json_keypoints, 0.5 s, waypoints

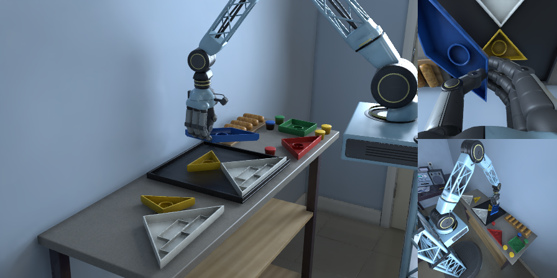R 698 -10 121, -2 -3 -100, 26 96 -4, 0, tips 0 -12 175, 30 9 178, 0 9 177, -30 10 177. Camera -6 1749 805, 34 -87 -35, -93 -36 0
{"arm": {"points": [700.2, -6.3, 240.8, 695.7, -20.1, 121.3, 700.9, -0.8, 120.5], "thumb": [0.0, -12.2, 175.0], "index": [30.3, 8.6, 177.7], "middle": [0.0, 9.1, 177.3], "ring": [-30.3, 9.5, 177.3]}}

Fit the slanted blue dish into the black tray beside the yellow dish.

{"arm": {"points": [743.8, 116.4, 223.9, 750.1, 104.0, 104.3, 740.6, 122.0, 103.7], "thumb": [0.0, 12.0, 161.6], "index": [30.3, -6.2, 171.0], "middle": [0.0, -4.5, 171.5], "ring": [-30.3, -4.0, 171.5]}}
